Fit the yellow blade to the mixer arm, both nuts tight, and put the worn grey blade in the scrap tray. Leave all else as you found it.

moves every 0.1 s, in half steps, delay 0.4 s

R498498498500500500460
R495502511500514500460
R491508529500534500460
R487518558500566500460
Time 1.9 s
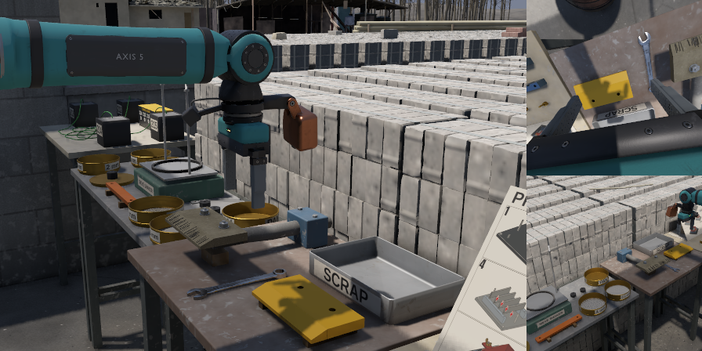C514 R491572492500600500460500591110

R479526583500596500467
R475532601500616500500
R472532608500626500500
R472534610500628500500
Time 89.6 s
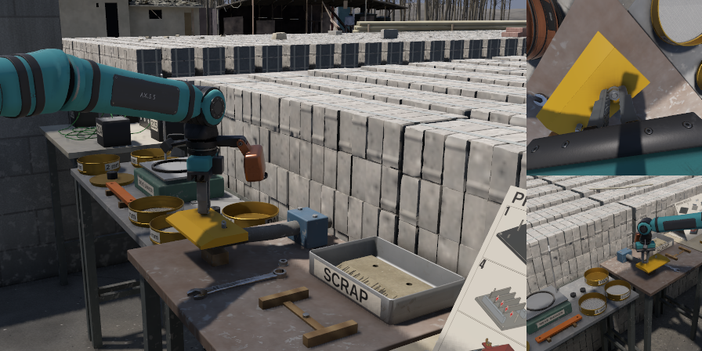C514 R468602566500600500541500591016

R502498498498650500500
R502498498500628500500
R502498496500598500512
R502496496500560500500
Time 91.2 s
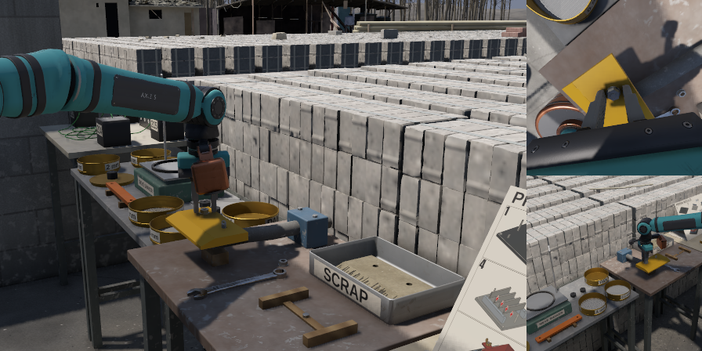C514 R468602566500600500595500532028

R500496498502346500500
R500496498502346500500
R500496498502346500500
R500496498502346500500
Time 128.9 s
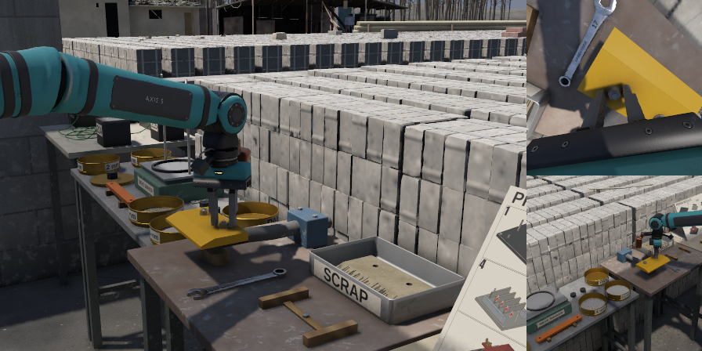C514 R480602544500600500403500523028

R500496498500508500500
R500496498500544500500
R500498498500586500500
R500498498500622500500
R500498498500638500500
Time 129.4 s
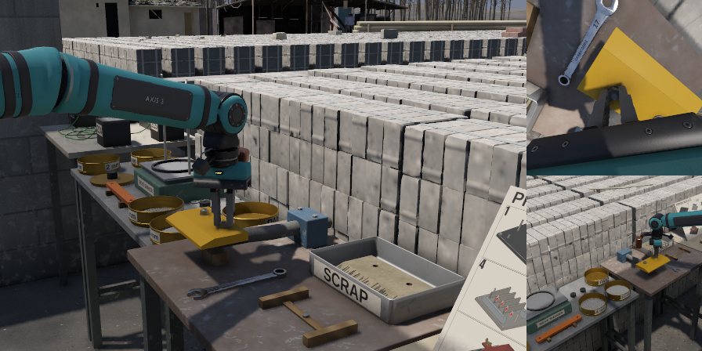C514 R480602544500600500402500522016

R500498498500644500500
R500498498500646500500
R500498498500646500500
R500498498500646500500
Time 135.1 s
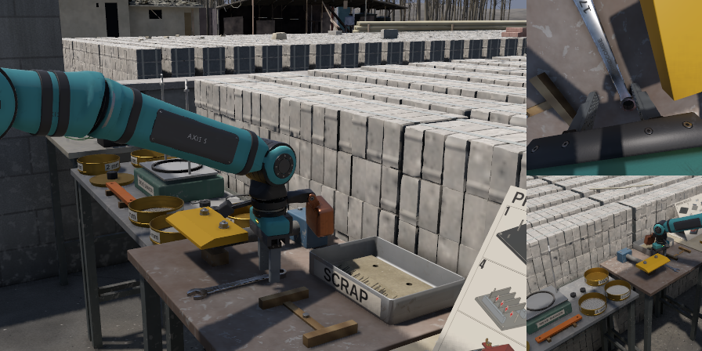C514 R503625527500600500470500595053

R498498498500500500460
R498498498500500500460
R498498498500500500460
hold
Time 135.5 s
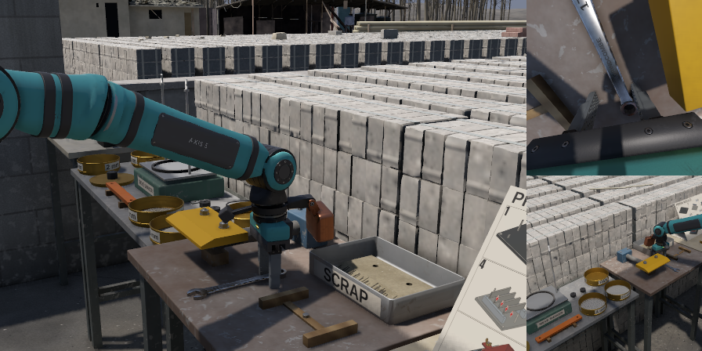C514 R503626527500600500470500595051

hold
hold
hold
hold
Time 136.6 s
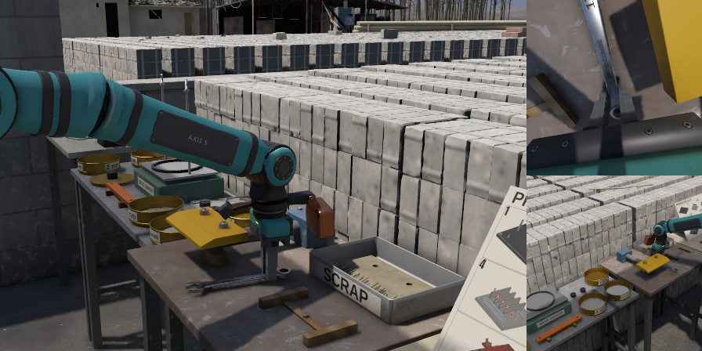C514 R503621527500600500470500595016

R441412581500454500500
R420450610500434502500
R410476625500424502500
R404492630500420502500
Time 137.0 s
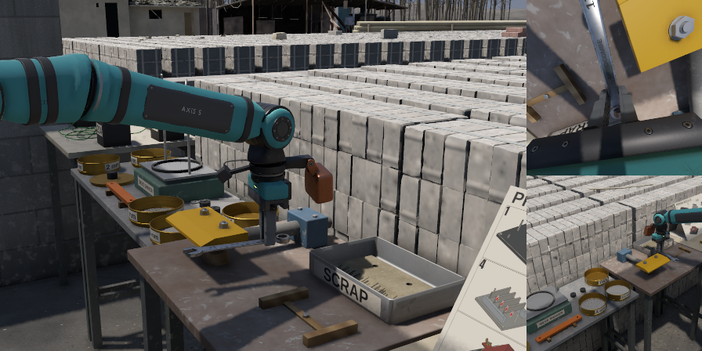C514 R501601530500600500468500595016

R404498632500418502500
R404500632500416502500
R404500632502416502500
R402500632502416502500
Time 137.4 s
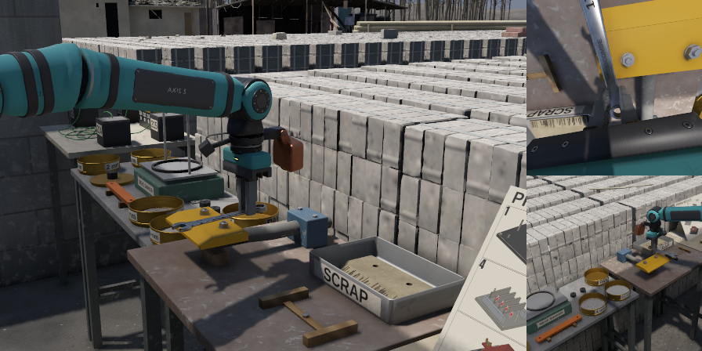C514 R487595550500600499431501572016

R402502632502418502500
R402500632500418502500
R404502632500418502500
R404500632500418502500
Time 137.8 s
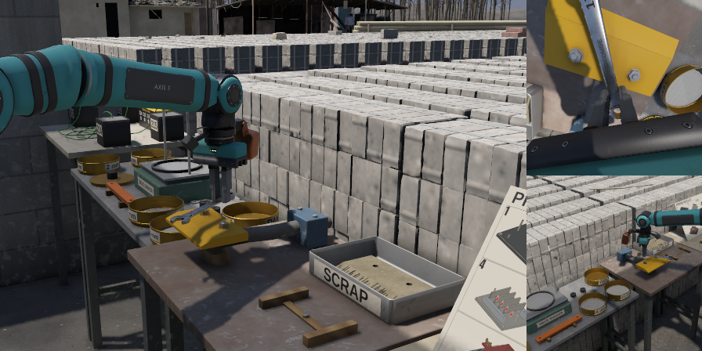C514 R474595569500600500408501540016

R406502630500420502500
R417506616502428500500
R430514595500440500500
R460524555502460500500
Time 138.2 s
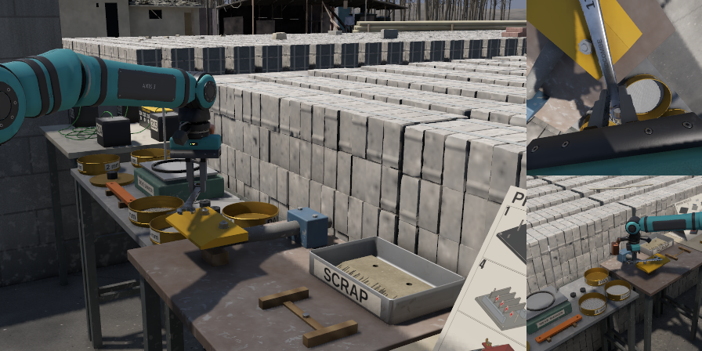C514 R459596590500600499400500496016

R484530520
R500526500
R503514494
hold
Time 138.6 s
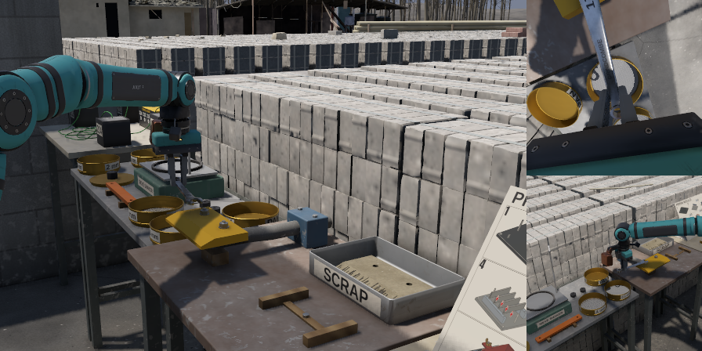C514 R448598606500600500408500462016

R500498496498500500500
hold
hold
hold
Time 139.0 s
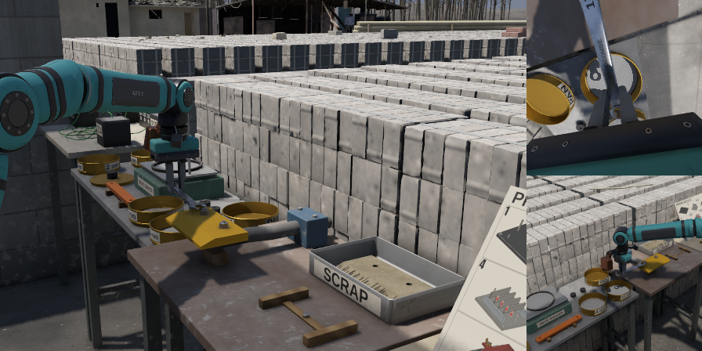C514 R448602606500600501409500459016

R505496491
R509496487
R514496480
R514496480
R510496485
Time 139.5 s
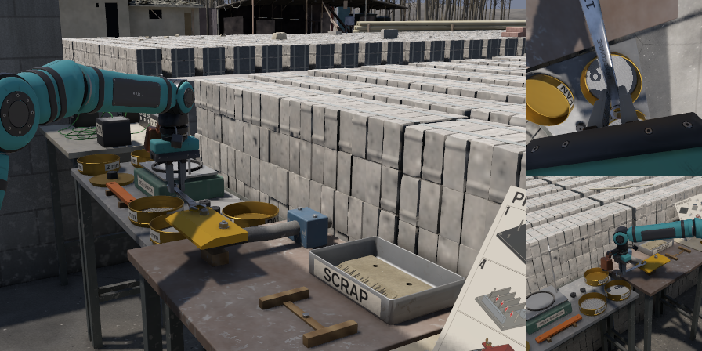C514 R448602606500600500409500459016

hold
R503496494
hold
hold
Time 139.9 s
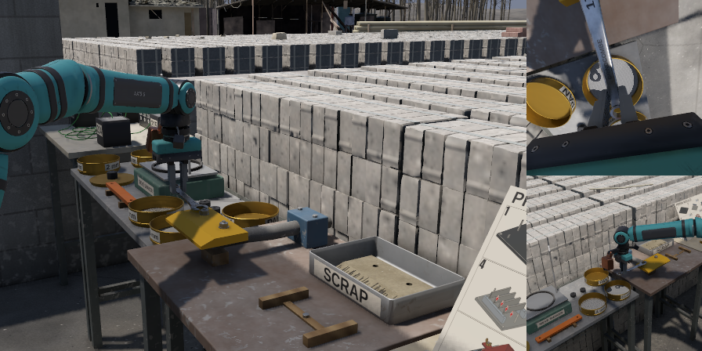C514 R450602604499600500408499460016

R505496489
R508498485
R519498488500508498500
R532496496500520498500
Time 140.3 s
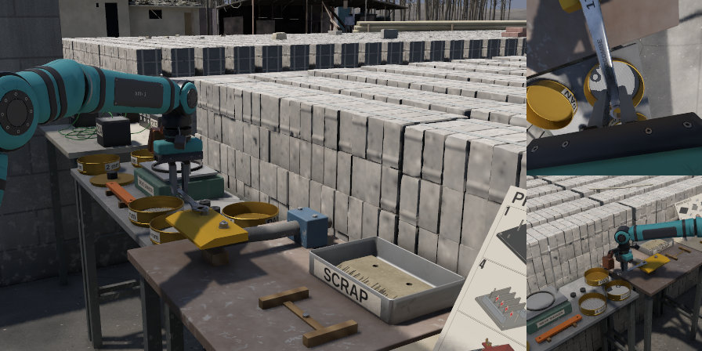C514 R450602603500600500408499460016

R553496510500538498500
R572496516500554500500
R588496514500566500500
R598496509500572498500
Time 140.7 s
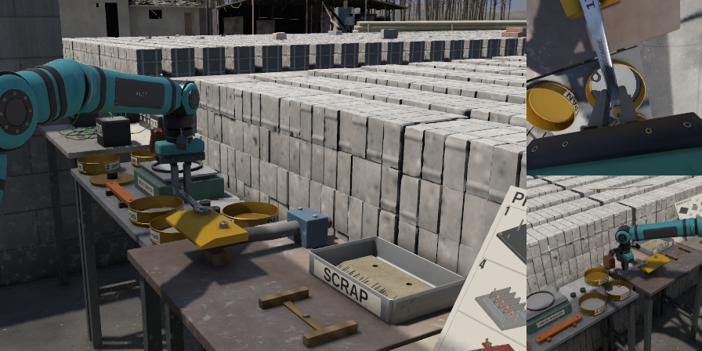C514 R453602602500600500407500462016

R601496501502572498500
R602496490500574498500
R600496480500574498500
R599496470500574496500
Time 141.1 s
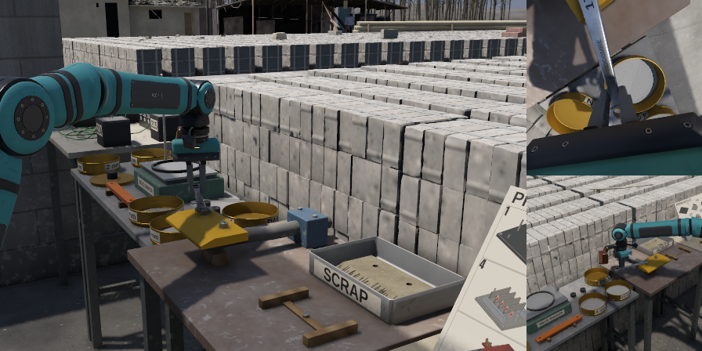C514 R464602605499600499400499493016

R596496461500574496500
R593496451500574496500
R588496442500574496500
R585496434500576496500
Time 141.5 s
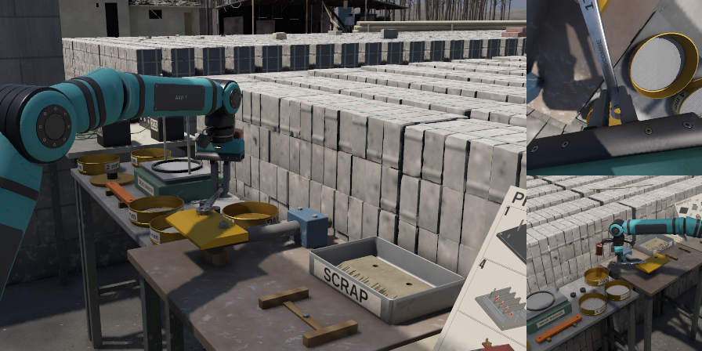C514 R479602603499600500405499531016

R576496425498576496500
R571496417498576498500
R562496410498576498500
R553496403498576498500
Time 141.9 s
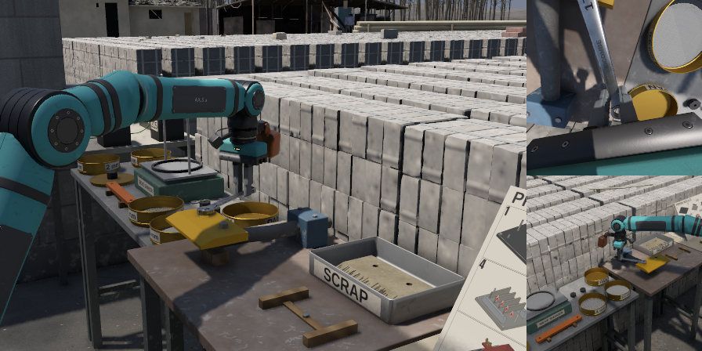C514 R492602597499600501424499565016

R545496398496576498500
R534496395496578498500
R524496391496578498500
R516496390496576498500
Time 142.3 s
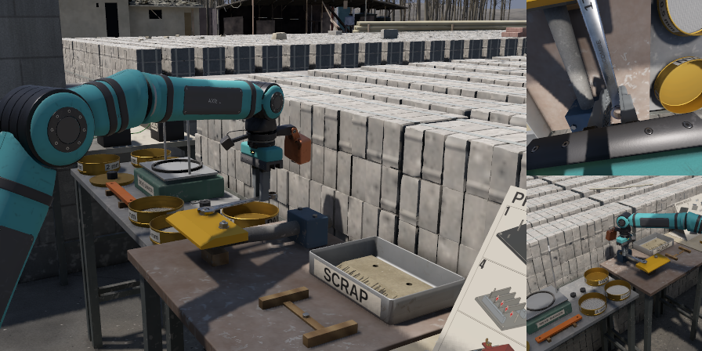C514 R502602585499600502454498589016

R504496393494572501500
R497496402494566501500
R493496418494554501500
R488496431494544503500
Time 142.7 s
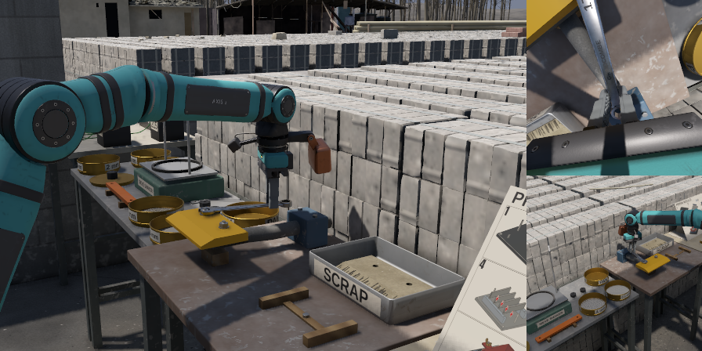C514 R507602571500600502491498600016

R488496447494534503500
R489496457494526503500
hold
hold
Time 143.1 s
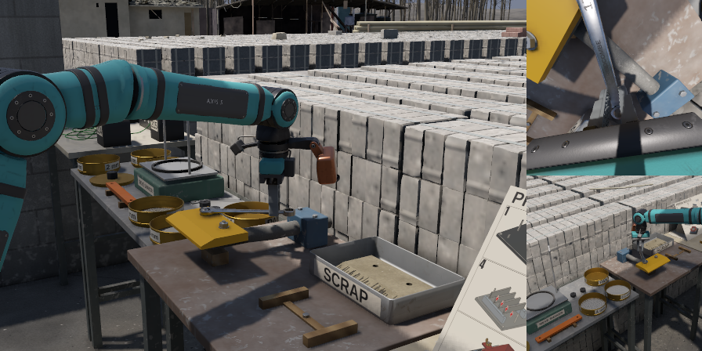C514 R507602560501600502521498598016

hold
hold
R498496496492494503500
R504496516492480503500
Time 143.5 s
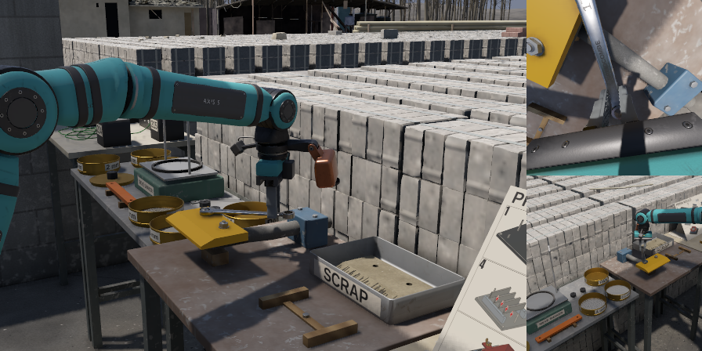C514 R506602558501600503526497596016

R512496521492476503500
R522496520
R536490514
R542480511500490500500
R527468525500472500500
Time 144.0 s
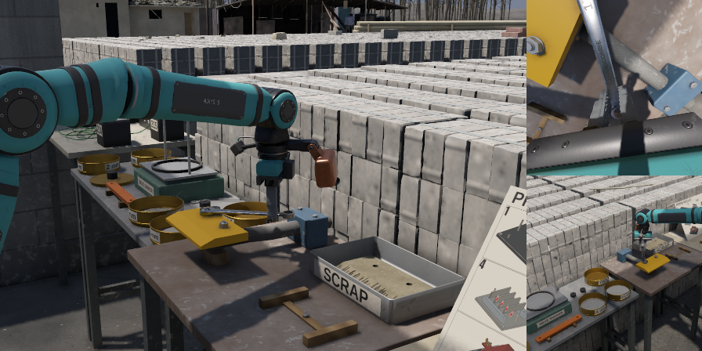C514 R507602559501600501521499598016

R505464544500446500500
R477470565500416500500
R459482579500392500500
R450490586500378500500
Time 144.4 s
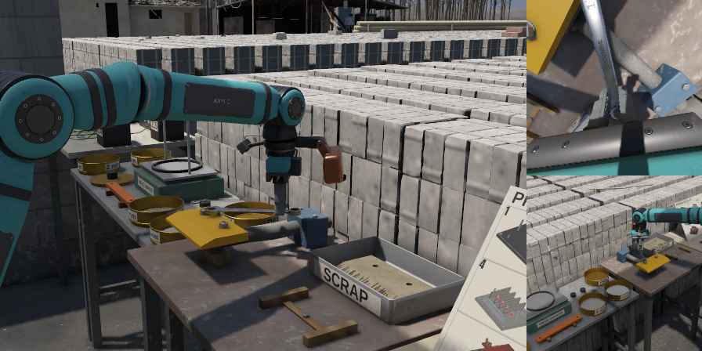C514 R512600561500600500515500599016

R446496589500374502500
R446500587500374502500
R449504578500382502500
R460516551502414502500
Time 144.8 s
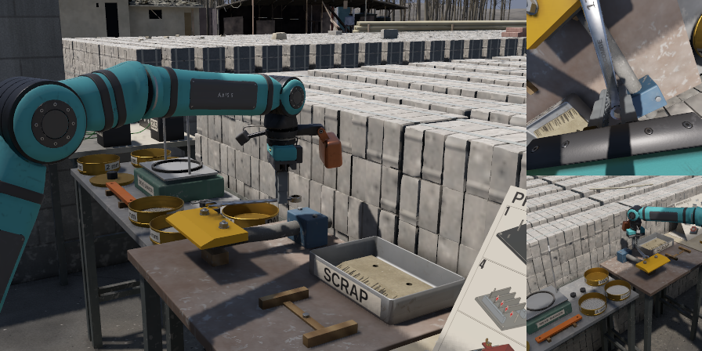C514 R508597573501600499463501593016

R472528519500450502500
R485528490
R489516475
R493504471
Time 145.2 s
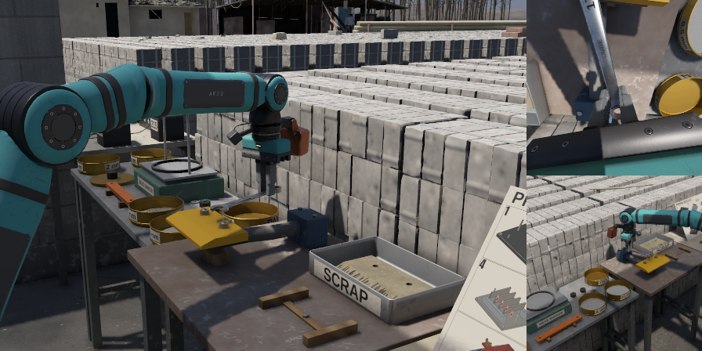C514 R501597585501600499418501557016

R492498469
R495496476
hold
hold
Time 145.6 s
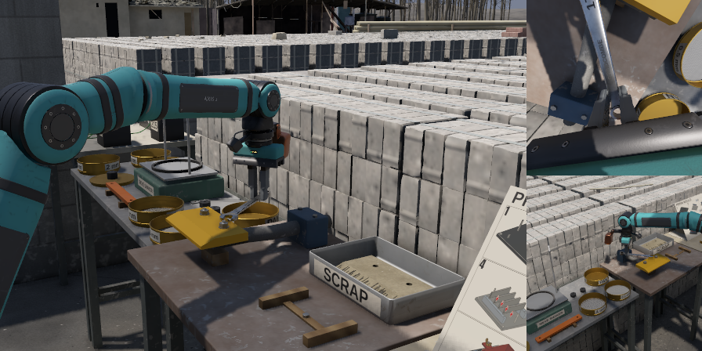C514 R498602585500600500410500544016

hold
R498494496
R496494504
R497494508
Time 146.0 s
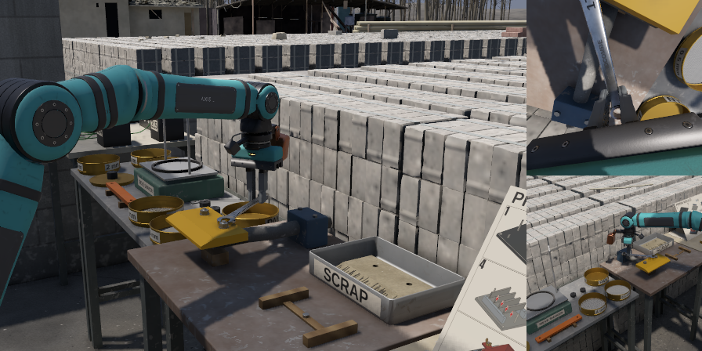C514 R498602583500600500411500545016

R499494512
hold
hold
R497494492
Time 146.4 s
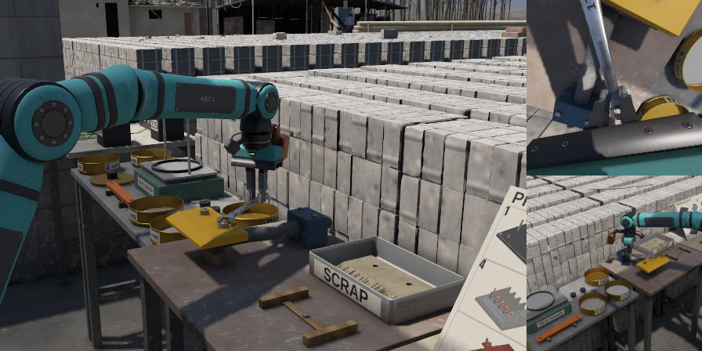C514 R497601583500600500411500545016

R497496488
R496496484
R496496484
R498496486
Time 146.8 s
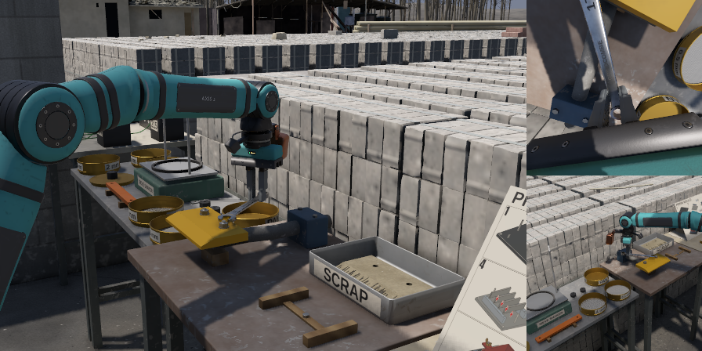C514 R497601584500600499410500544016

hold
hold
hold
hold
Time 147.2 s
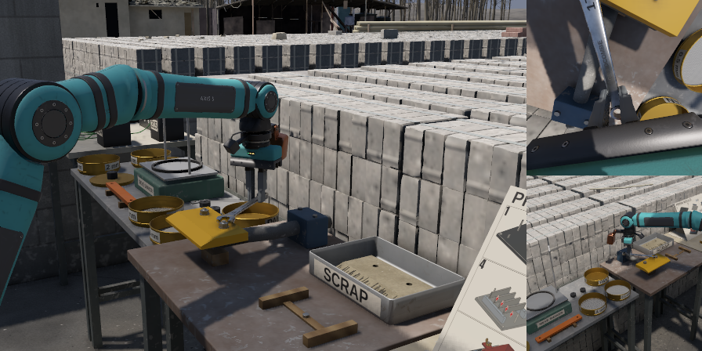C514 R497601582500600499410500545016

R497498490
R498498482500500500500
R507498475500510500500
R523498469500522500500
R546498461500542500500
